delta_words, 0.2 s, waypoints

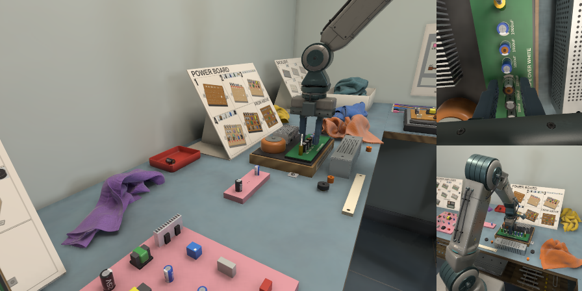R 256 242 680, -1 100 0, 82 0 -58, 29. Base. Camera 1105, -1 35 94, 100 4 0

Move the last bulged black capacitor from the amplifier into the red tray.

R down 2 tipaway 0 B500500500
